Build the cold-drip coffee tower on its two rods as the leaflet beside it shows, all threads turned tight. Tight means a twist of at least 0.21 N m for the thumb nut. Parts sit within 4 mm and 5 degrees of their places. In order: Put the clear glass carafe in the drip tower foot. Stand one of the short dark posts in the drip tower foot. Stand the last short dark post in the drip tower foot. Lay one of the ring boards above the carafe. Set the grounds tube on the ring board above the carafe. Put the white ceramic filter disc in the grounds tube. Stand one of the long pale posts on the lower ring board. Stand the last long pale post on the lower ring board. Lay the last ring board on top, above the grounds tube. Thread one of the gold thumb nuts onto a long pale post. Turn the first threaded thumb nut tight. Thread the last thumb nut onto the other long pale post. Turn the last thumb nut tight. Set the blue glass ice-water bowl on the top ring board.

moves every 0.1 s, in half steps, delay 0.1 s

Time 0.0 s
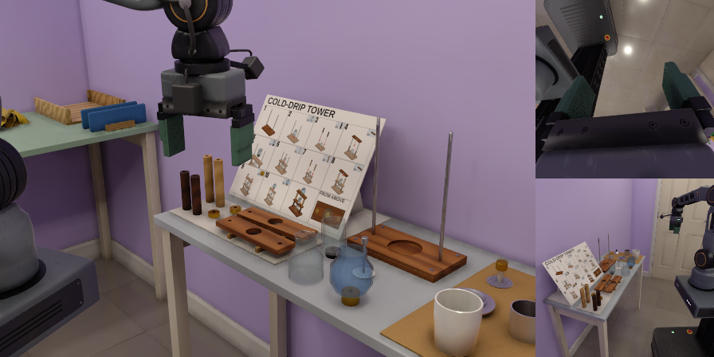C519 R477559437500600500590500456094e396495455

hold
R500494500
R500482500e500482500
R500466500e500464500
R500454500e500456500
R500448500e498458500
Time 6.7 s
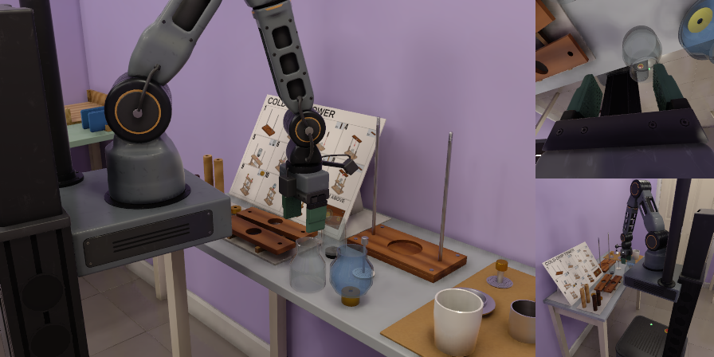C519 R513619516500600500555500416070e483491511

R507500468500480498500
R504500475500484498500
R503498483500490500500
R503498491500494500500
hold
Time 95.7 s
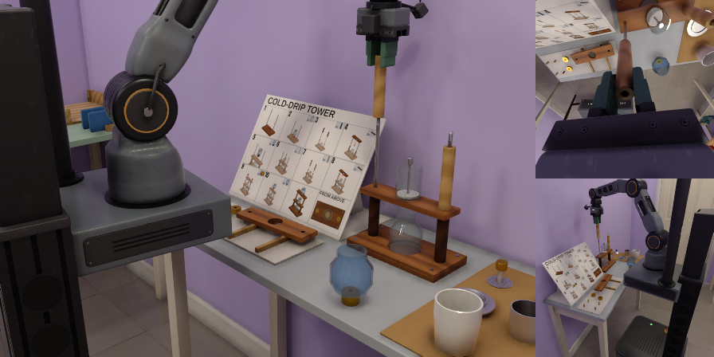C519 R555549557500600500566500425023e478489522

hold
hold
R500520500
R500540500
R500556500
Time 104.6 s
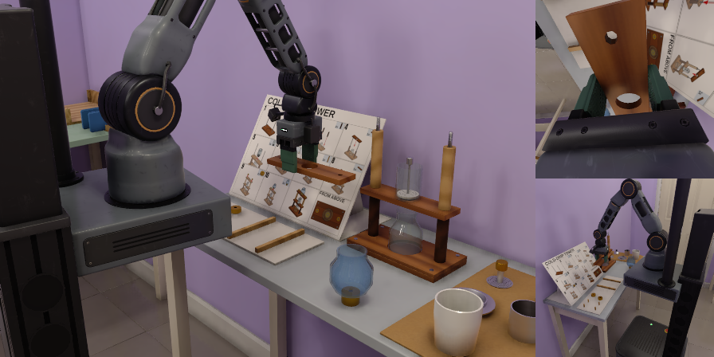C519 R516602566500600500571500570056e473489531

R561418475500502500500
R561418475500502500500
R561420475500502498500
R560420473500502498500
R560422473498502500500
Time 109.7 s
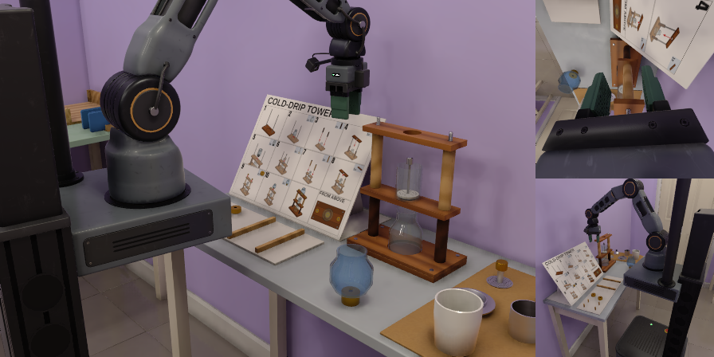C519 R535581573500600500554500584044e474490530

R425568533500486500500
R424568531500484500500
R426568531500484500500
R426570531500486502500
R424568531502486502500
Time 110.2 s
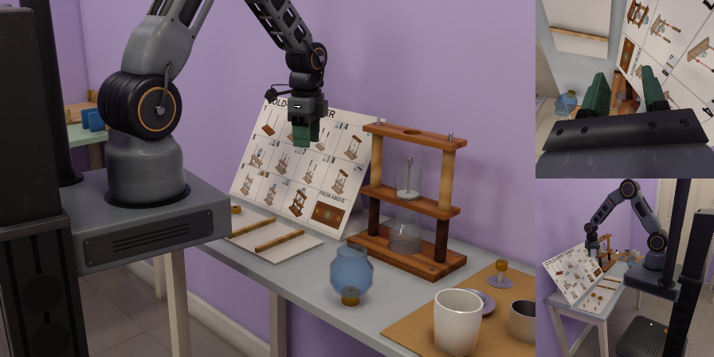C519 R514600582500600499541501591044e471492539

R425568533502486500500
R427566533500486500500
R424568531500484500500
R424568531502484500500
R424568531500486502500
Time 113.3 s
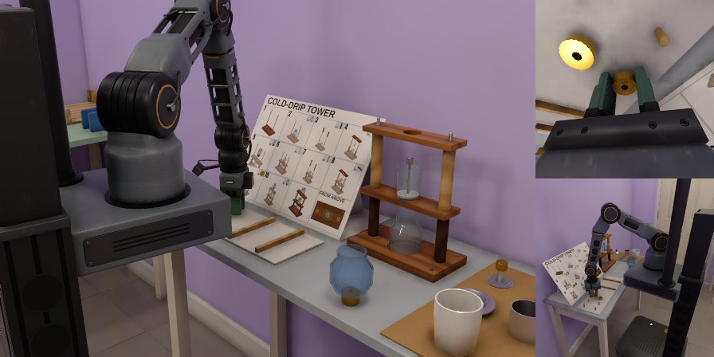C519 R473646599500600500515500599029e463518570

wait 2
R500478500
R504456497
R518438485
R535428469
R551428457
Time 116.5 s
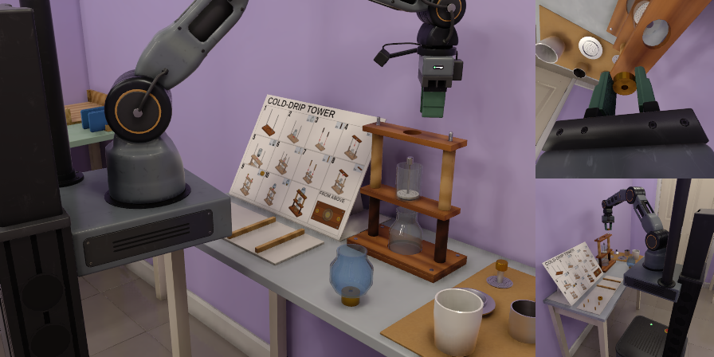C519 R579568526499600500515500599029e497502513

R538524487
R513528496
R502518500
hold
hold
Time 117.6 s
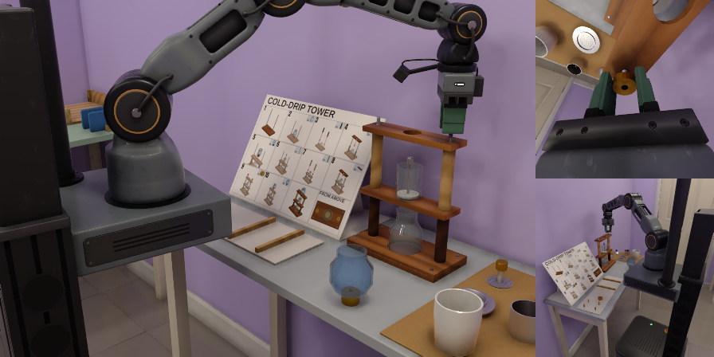C519 R584575524500600500515500599029e502508513

hold
hold
hold
R500508500
R500514500500508500500
R500510500500546500500
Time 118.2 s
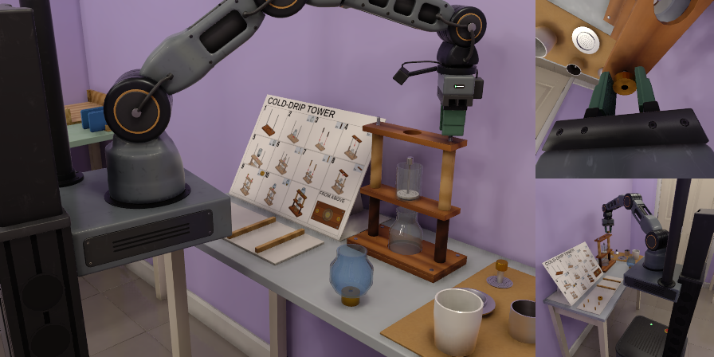C519 R584577524500600500516500599029e502508513

R500502500500586500500
R500500500500602500500
R500500500500608500500
R500500500500608500500
R500500500500606500500
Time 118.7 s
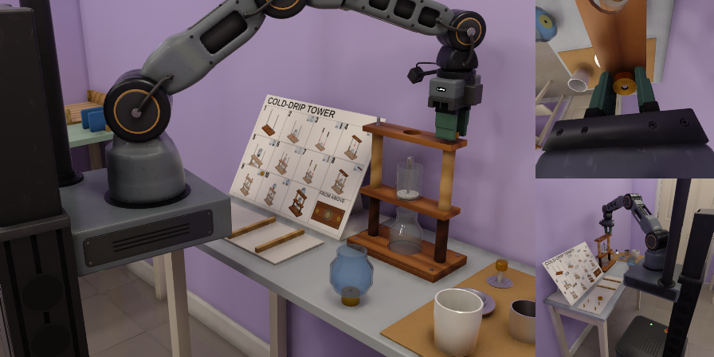C519 R584577524500600500585500553029e502508513

R500500500500608500500
R500500500500608500500
R498500500500608500500
R498500500500608500500
R498500500500608502500
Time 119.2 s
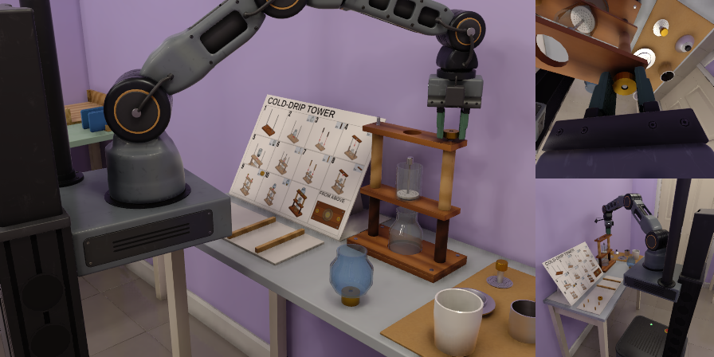C519 R584577524501600500589499455029e502508513

R498500500500608502500
R498500500500608500500
R498500500500608500500
R498500500500608502500
R498500500500606502500
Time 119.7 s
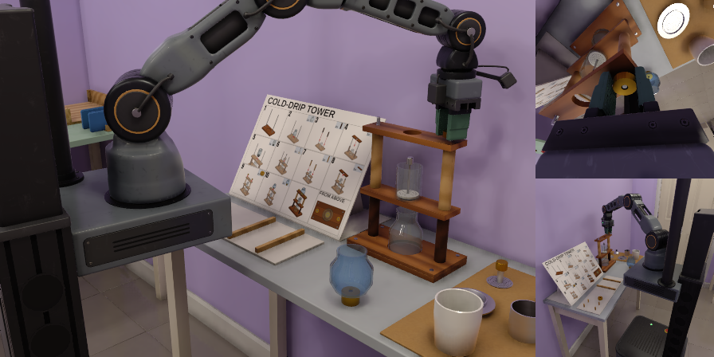C519 R584577524500600500506500400029e502509513

R498500500500608500500
R498500500500608500500
R498500500500608500500
R498500500500608500500
R498500500500606500500
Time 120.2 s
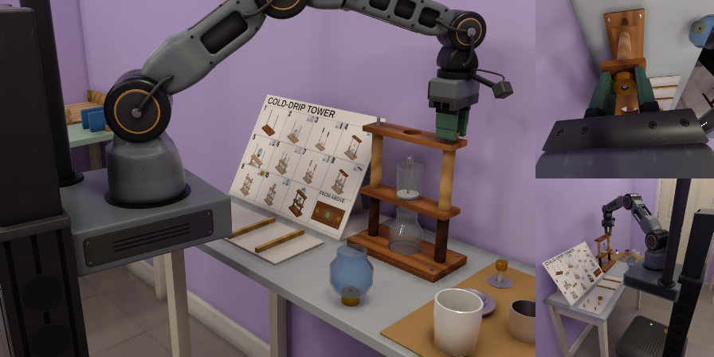C519 R584577524500600500417500444029e502508513

R498500500500608500500
R498500500500608500500
R498500500500608500500
R498500500500608500500
R498500500500608500500
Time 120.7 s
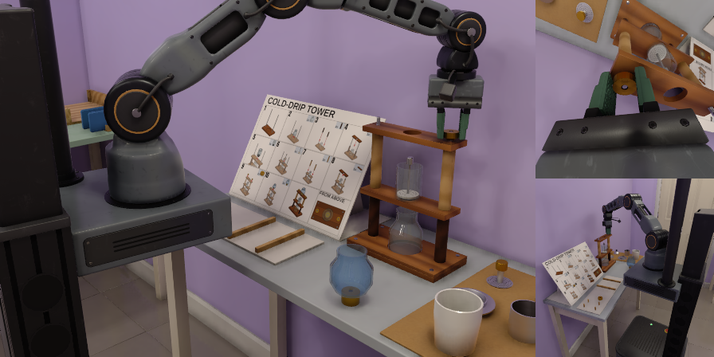C519 R584578524500600500409500542029e502508513

R500500500500608500500
R500500500500600500500
R500500500500562500500
hold
hold
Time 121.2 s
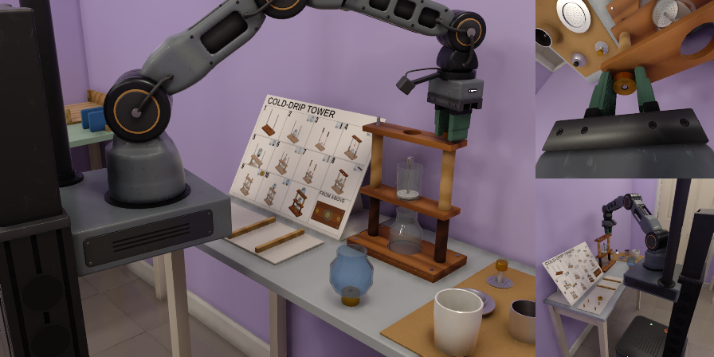C519 R584578524500600500466500594029e502508513

R498500500500500500500
hold
hold
R500500500500500500510
hold
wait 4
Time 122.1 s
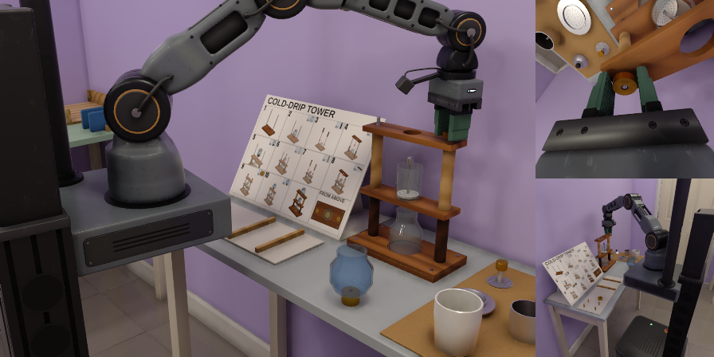C519 R584578524500600500467500594039e502508513

R500500500500494500500
R500500500500458500500
R500500500500418500500
R498500500500402500500
R498500500500400500500
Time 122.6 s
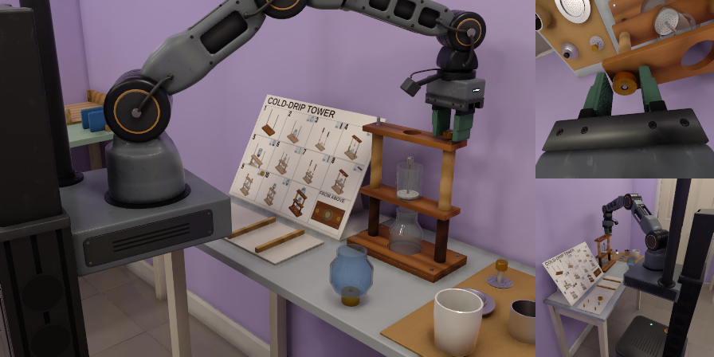C519 R584578524500600500431500573039e502508513

R500500500500398500500
R500500500500398500500
R500500500500400500500
R500500500500400500500
R500500500500400500500
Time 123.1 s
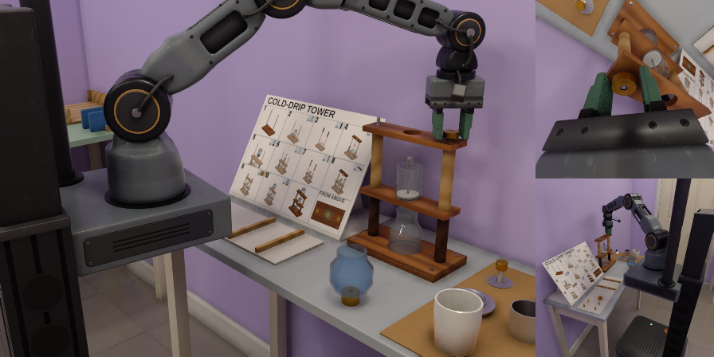C519 R584578524500600500401500485039e502508513

R500500500500398500500
R500500500500400500500
R500500500500400502500
R500500500500400502500
R500500500500400500500
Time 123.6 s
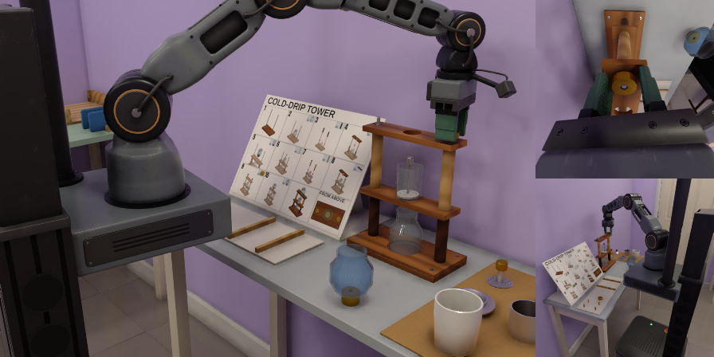C519 R584578524499600500457500410039e502509513

R500498500500398498500
R500498500500398500500
R500500500500400500500
R502502500500400500500
R500500500500400500500
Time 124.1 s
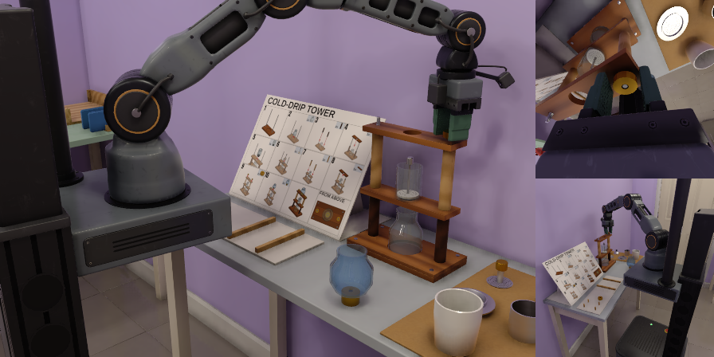C519 R584578524500600500550500413039e502509513

R500500500500400500500
R500500500500400500500
R500500500500398500500
R500500500500400500500
R500500500500400500500
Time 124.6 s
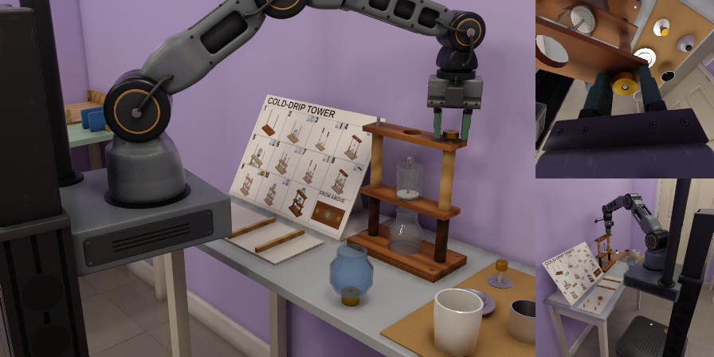C519 R584578524500600500600500492039e502508513

R500500500500400500500
R500500500500408500500
R500500500500442500500
hold
hold
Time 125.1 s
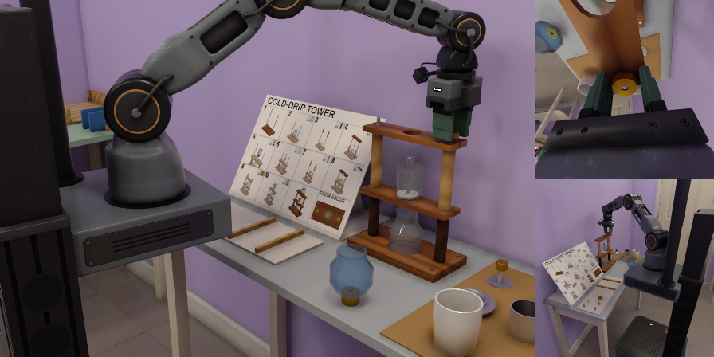C519 R584578524500600500579500562039e502508513

R500500500500500500461
hold
hold
hold
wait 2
R500500500500508500500
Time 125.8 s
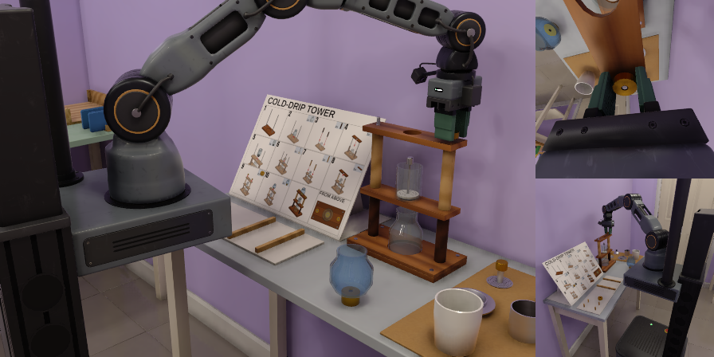C519 R584578524500600500579500562029e502508513

R500500500500544500500
R500500500500582500500
R500500500500598500500
R500500500500600500500
R500500500500600500500
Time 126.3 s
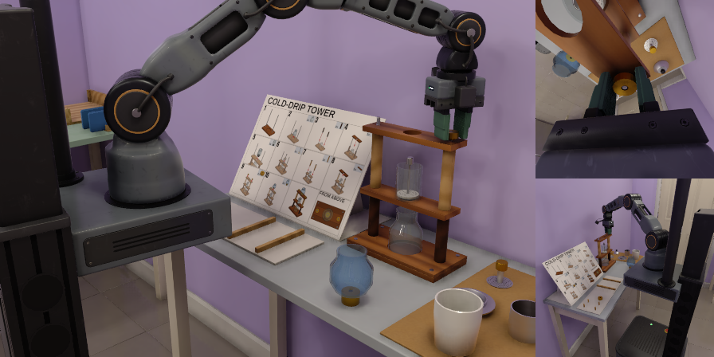C519 R584578524500600500600500505029e502509513

R500500498500600500500
R498500498500600500500
R498500500500602500500
R498500500500602500500
R498500500500600500500
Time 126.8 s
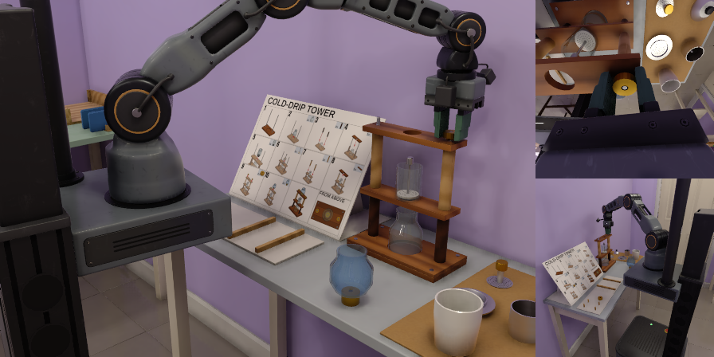C519 R584578524500600500560500420029e502509513

R498500500500600500500
R498500500500600500500
R498500500500600500500
R498500500500600500500
R498500500500602502500
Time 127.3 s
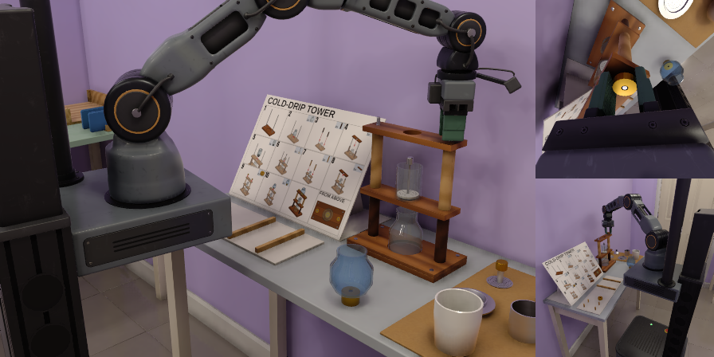C519 R584578524500600500469500405029e502509513

R498500500500602502500
R498500500500600500500
R498500500500600500500
R498500500500602500500
R498500500500602500500
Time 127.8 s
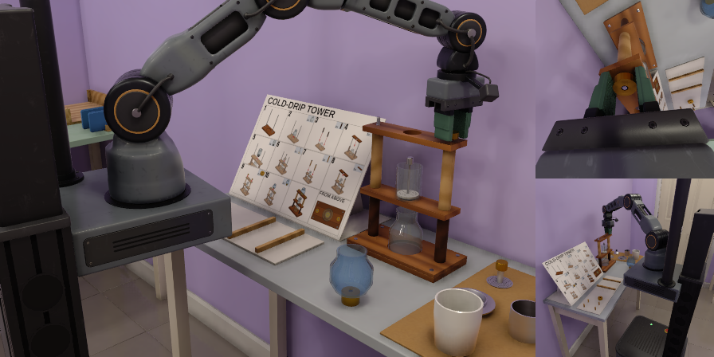C519 R584578524500600500404500471029e502509513

R498500502500602500500
R498500502500600500500
R498500502500600500500
R500500500500600500500
R500500500500600500500
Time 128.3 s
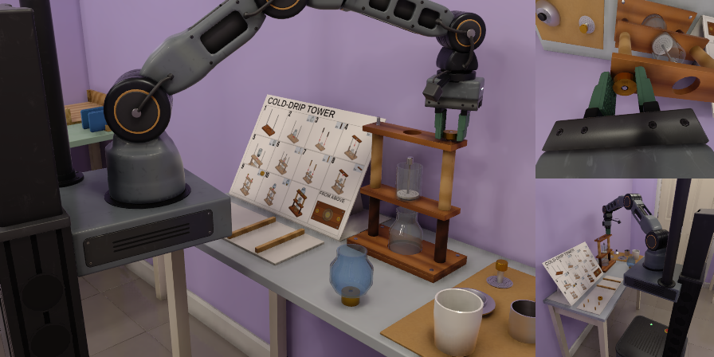C519 R584578524500600500422500563029e502508513

R500500500500594500500
R500500500500558500500
R500500500500520500500
hold
hold
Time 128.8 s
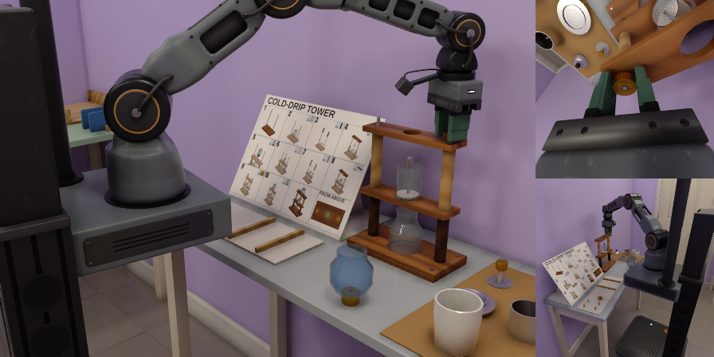C519 R584578524501600500467500594029e502508513

R500500500500500500510
R500500500500500500509
hold
hold
R500498500500492500500
R500498500500456500500
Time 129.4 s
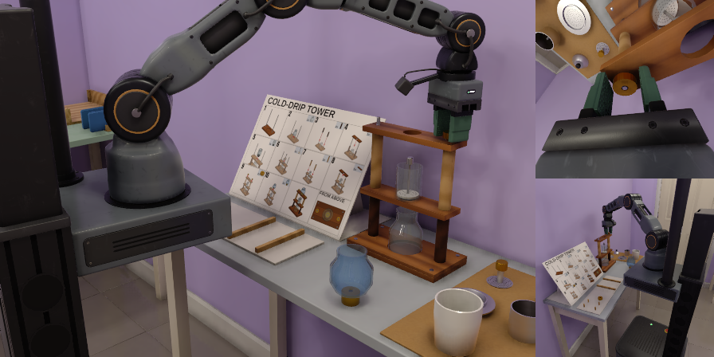C519 R584578524500600500466500594038e502508513

R500500500500420500500
R500500500500404500500
R500500500500400500500
R500500500500400500500
R500500500500400500500
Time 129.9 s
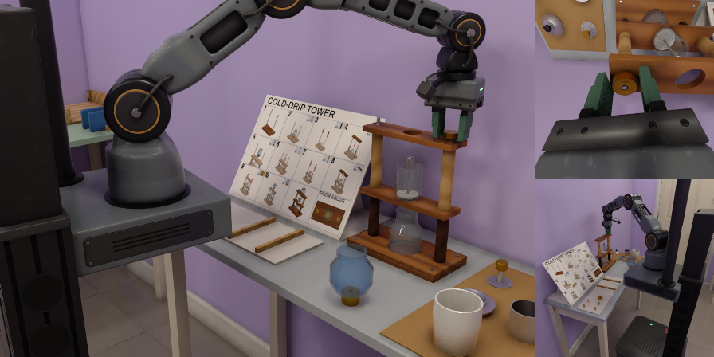C519 R584578524500600500409500542038e502508513

R500500500500398500500
R498500500500400500500
R498500500500398500500
R500500500500398500500
R502500500500400500500
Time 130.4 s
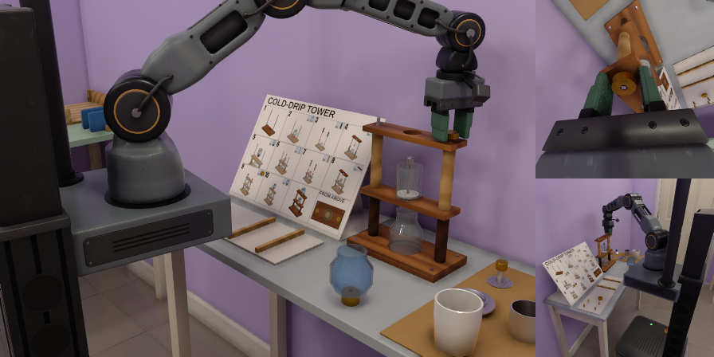C519 R583578524500600500415500448038e502508513

R500500500500400500500
R500500500500398500500
R500500500500398500500
R500500500500400500500
R500500500500400500500
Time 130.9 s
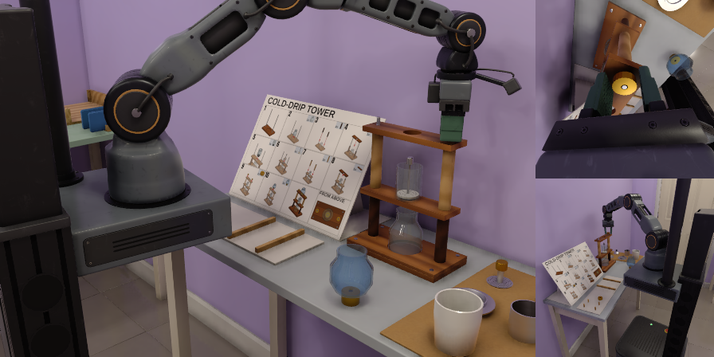C519 R584578524500600500494500400038e502509513

R500500500500400500500
R500500500500398500500
R500500500500398500500
R500500500500398500500
R500500500500400500500
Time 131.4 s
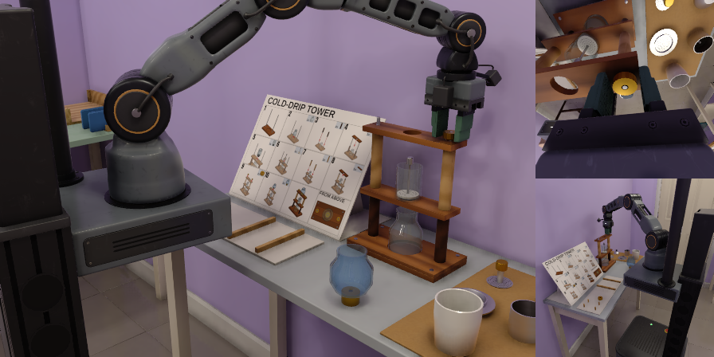C519 R584578524500600500579500439038e502509513

R500500500500402498500
R500500500500398498500
R500498500500398500500
R500500500500398500500
R500500500500406500500
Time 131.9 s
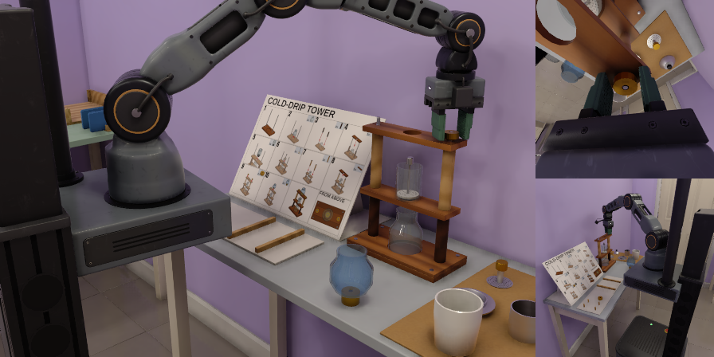C519 R584578524500600500595500530038e502508513

R500500500500442500500
R500500500500480500500
hold
R500500500500500500462
hold
hold
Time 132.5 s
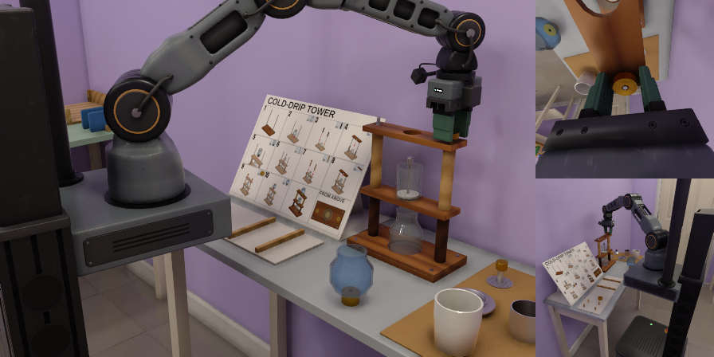C519 R584578524500600500579500562038e502508513

hold
hold
hold
R500500500500508500500
R500500500500544500500
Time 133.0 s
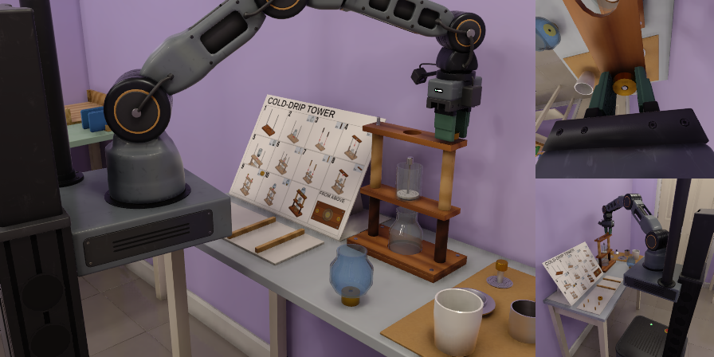C519 R584578524500600500579500561028e502508513

R500500500500582500500
R500500500500598500500
R500500500500598500500
R500500500500602500500
R498500500500600500500
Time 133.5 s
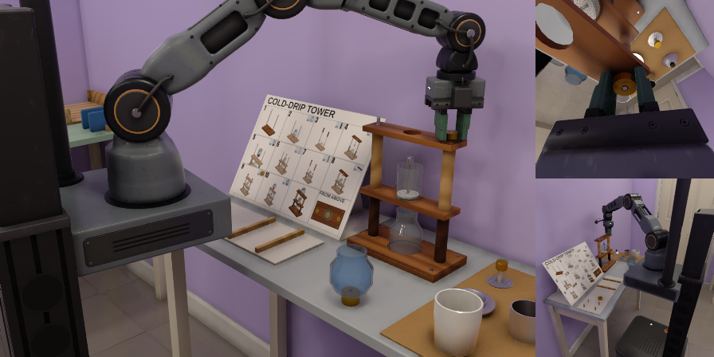C519 R584578524500600500599500486028e502509513

R498500500500602500500
R498500500500600500500
R498500500500600500500
R498500500500600500500
R498500500500602500500
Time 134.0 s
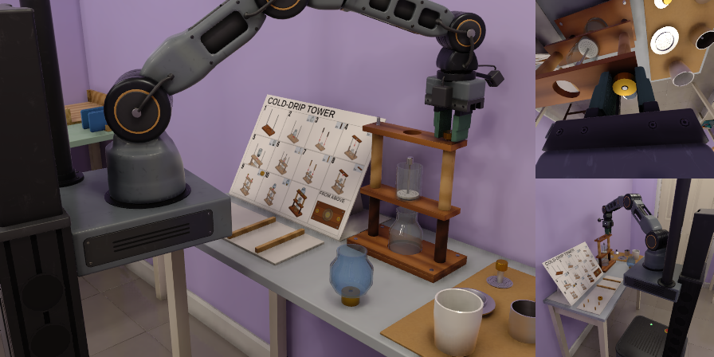C519 R584578524500600500544500410028e502509513

R498500500500600500500
R498500500500600500500
R498500500500600500500
R498500500500602502500
R498500500500602502500
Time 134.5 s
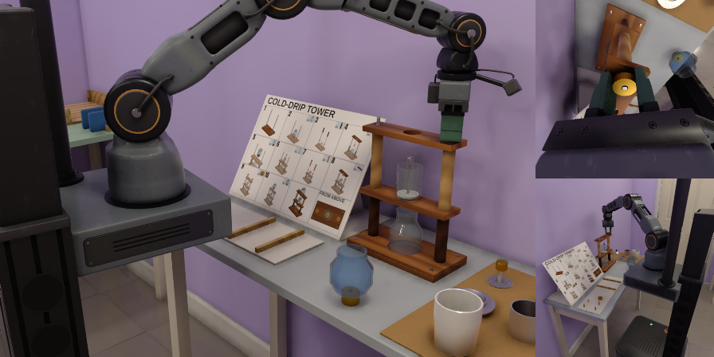C519 R584578524500600500443500418028e502509513

R498500500500602500500
R498500500500600500500
R498500500500600500500
R498500500500600500500
R498500500500602500500
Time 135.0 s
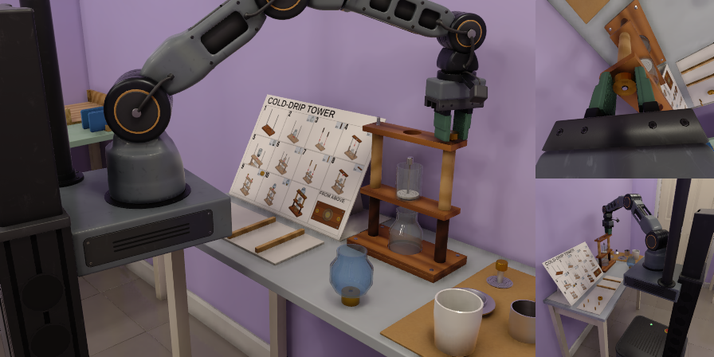C519 R584578524500600500400500491028e502509513

R498500500500600500500
R498500502500602500500
R500500502500602500500
R500500500500600500500
R500500500500592500500
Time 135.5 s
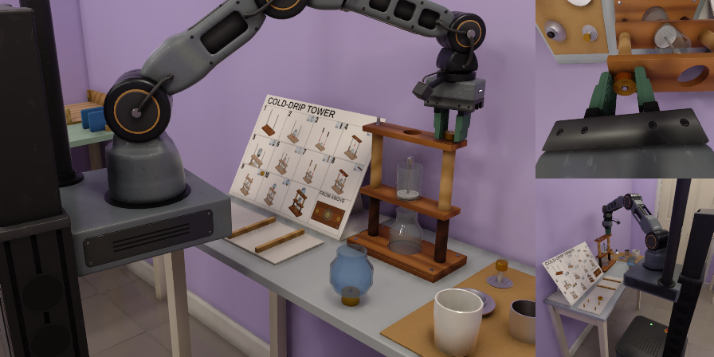C519 R584578524500600500437500577028e502509513

R500500500500556500500
R500500500500518500500
hold
hold
R500500500500500500510
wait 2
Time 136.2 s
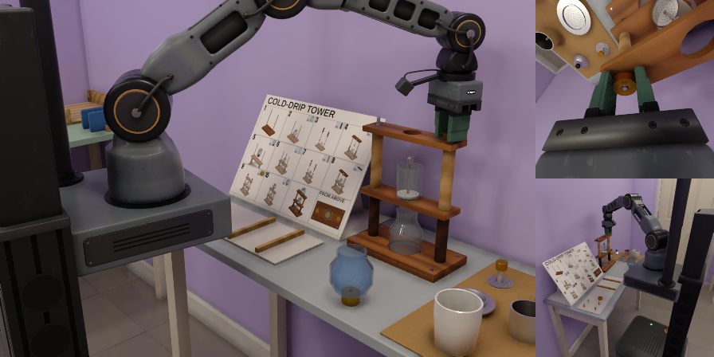C519 R584578524500600500467500594028e502508513

hold
hold
hold
R500498500500478500500
R500498500500436500500
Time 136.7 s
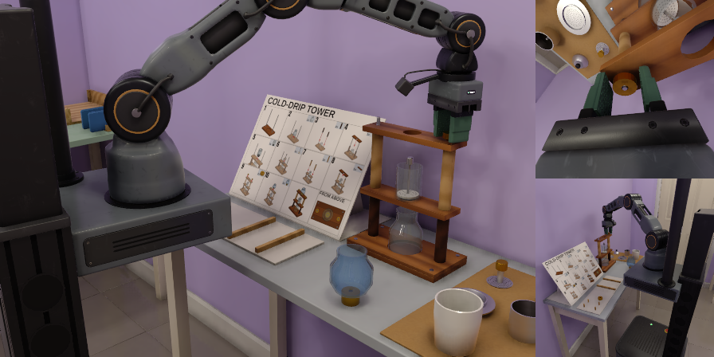C519 R584578524500600500460500592038e502508513

R500500500500408500500
R500500500500400500500
R500500500500398500500
R498500500500400500500
R498500500500400500500
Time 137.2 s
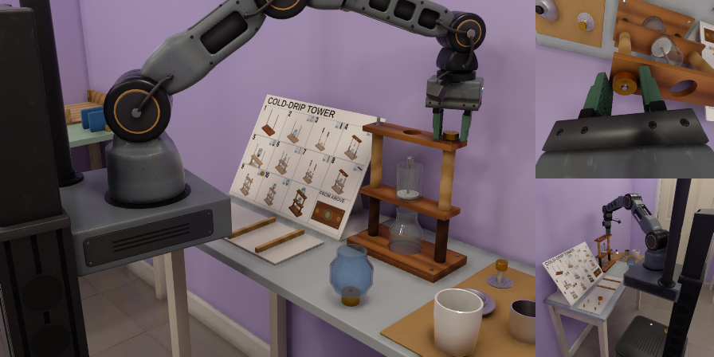C519 R584578524500600500403500523038e502508513

R500500500500400500500
R500500500500398500500
R500500500500398500500
R500500500500398500500
R500500500500400500500
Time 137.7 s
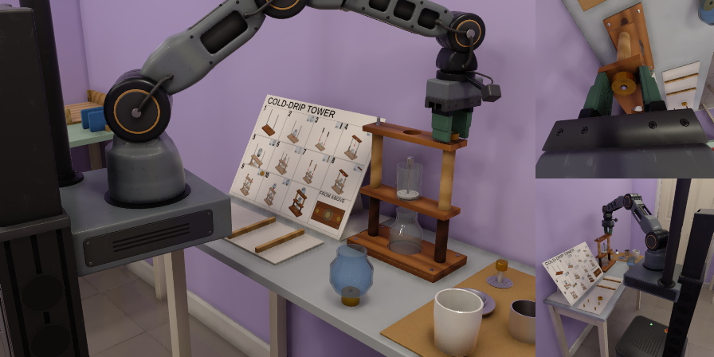C519 R584578524500600500426500432038e502508513

R500500500500402500500
R500500500500398500500
R500500500500400500500
R500500500500400500500
R500500500500400500500
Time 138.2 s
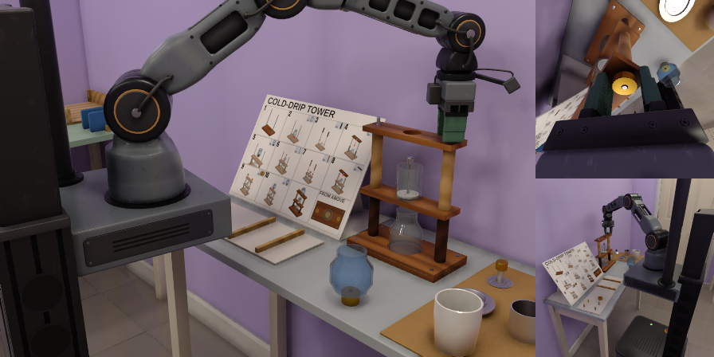C519 R584578524500600500513500401038e502508513

R500500500500398500500
R500500500500400500500
R500500500500400500500
R500500500500400500500
R500500500500400500500
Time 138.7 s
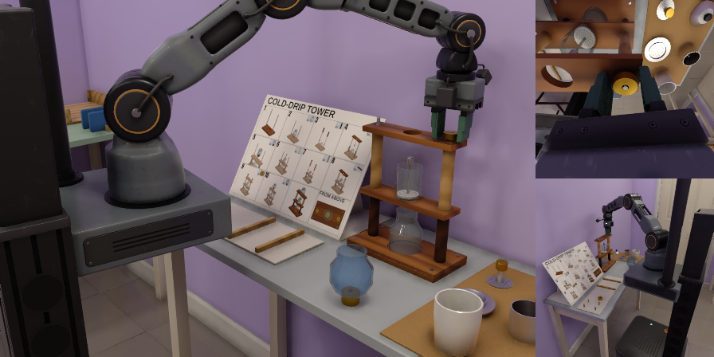C519 R584578524500600500589500455038e502509513

R500500500500400500500
R500500500500400498500
R500500500500400498500
R500498500500398500500
R502500500500424500500
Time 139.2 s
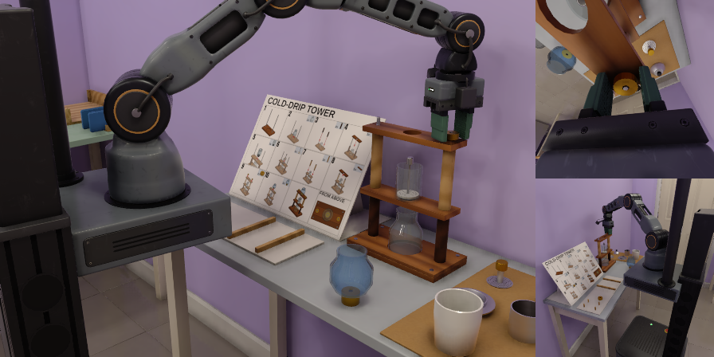C519 R584578524500600500588500548038e502508513

R502500500500464500500
hold
hold
R498500500500502500462
hold
R500500500500500500500
